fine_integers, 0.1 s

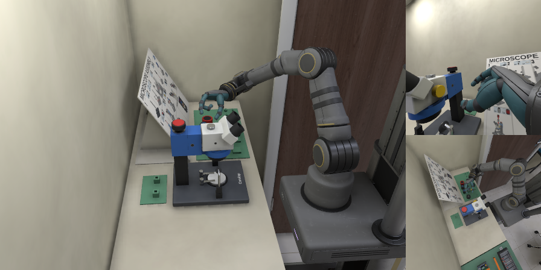R 401 -207 1009, 23 87 -43, 91 -3 42, 25, tips 12 14 104, 13 65 105, 5 36 62. Base. Camera 468 766 1597, -4 -82 -57, -100 6 -2
40090,-20652,100851,-14602,-18386,-13524,2461,1215,1362,10399,1283,6518,10527,539,3648,6214,0,0,0

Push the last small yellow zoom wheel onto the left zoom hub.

40344,-20645,100749,-14599,-18389,-13525,2463,1180,1366,10402,1287,6525,10525,540,3659,6209,-1703,4,0
